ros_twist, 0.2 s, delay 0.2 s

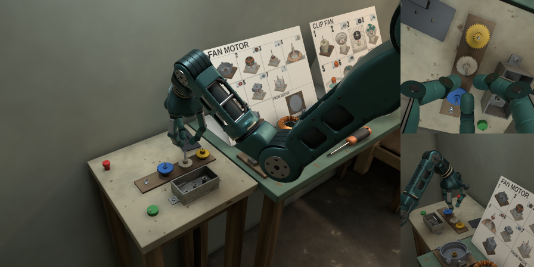R 520 80 98, 0 0 -100, -94 34 0, 18, tips 0 -18 153, 15 9 153, -15 9 153. Base. Camera -24 519 606, 61 -55 -57, -68 -74 -1

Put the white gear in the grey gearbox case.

twist: {linear: {x: 0.001, y: 0.001, z: -0.076}, angular: {x: 0.03, y: -0.02, z: 0.12}}
gripper: {position: 0.018}
thumb: {thumb_x: 0.000, thumb_y: 0.000, thumb_z: 0.000}
index: {index_x: 0.000, index_y: 0.000, index_z: 0.000}
middle: {middle_x: 0.000, middle_y: 0.000, middle_z: 0.000}
cmd_vel: {linear: {x: 0.000, y: 0.000}, angular: {z: 0.00}}
